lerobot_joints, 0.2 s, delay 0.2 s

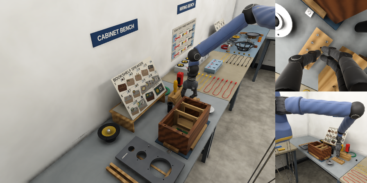R joints 87 67 -121 106 -56 -11 105, 612 -509 59, 4 1 -100, 93 36 4, 0, tips 0 -12 176, 15 10 178, -15 8 177. Torso joints 895. Base. Camera 437 629 890, 40 -73 -56, -90 -44 -6
{"j1.pos": 87.0, "j2.pos": 67.2, "j3.pos": -120.6, "j4.pos": 106.5, "j5.pos": -55.6, "j6.pos": -11.3, "j7.pos": 104.9, "grip.pos": 0, "thumb_x.pos": 0.0, "thumb_y.pos": -11.7, "thumb_z.pos": 176.4, "index_x.pos": 15.2, "index_y.pos": 10.3, "index_z.pos": 178.3, "middle_x.pos": -15.2, "middle_y.pos": 7.7, "middle_z.pos": 177.0, "t1.pos": 894.7, "forward.pos": 0.0, "left.pos": 0.0, "turn_left.pos": 0.0}

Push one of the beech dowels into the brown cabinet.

{"j1.pos": 91.5, "j2.pos": 68.3, "j3.pos": -118.5, "j4.pos": 112.7, "j5.pos": -61.6, "j6.pos": -10.0, "j7.pos": 110.2, "grip.pos": 0, "thumb_x.pos": 0.0, "thumb_y.pos": -9.7, "thumb_z.pos": 175.7, "index_x.pos": 15.2, "index_y.pos": 7.6, "index_z.pos": 177.3, "middle_x.pos": -15.2, "middle_y.pos": 7.4, "middle_z.pos": 177.3, "t1.pos": 895.2, "forward.pos": 0.0, "left.pos": 0.0, "turn_left.pos": 0.0}
